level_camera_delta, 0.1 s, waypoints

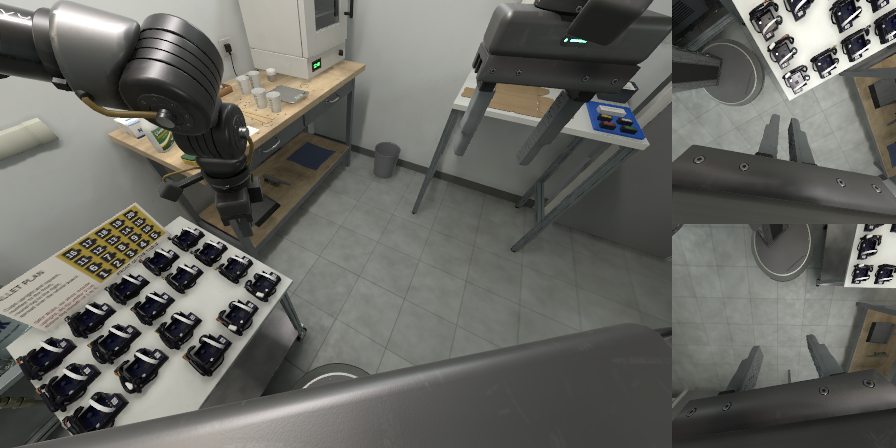R 189 153 240, 0 100 0, -96 0 27, 62. L -185 367 286, -8 100 -3, -30 0 95, 14. Base. Head -10 51. Camera 1463, 0 78 63, 100 0 0

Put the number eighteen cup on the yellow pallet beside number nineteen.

R499500500501501500500 L409540507500484500500 B500500499 E495498
